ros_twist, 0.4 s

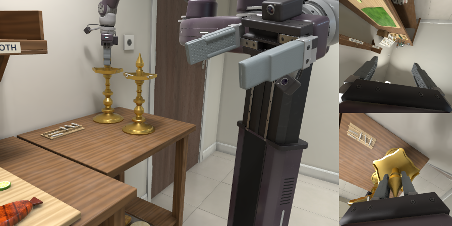R 331 -547 271, 2 -1 -100, -16 -99 1, 33. L 294 428 376, 94 13 -31, -18 98 -12, 94. Base. Camera 447 713 403, -31 -91 -28, -95 30 5

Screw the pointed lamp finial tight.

right_twist: {linear: {x: -0.001, y: 0.001, z: 0.001}, angular: {x: -0.03, y: 0.02, z: 1.48}}
right_gripper: {position: 0.045}
left_twist: {linear: {x: -0.001, y: 0.001, z: 0.000}, angular: {x: 0.00, y: 0.00, z: 0.00}}
left_gripper: {position: 0.094}
cmd_vel: {linear: {x: 0.000, y: 0.000}, angular: {z: 0.000}}
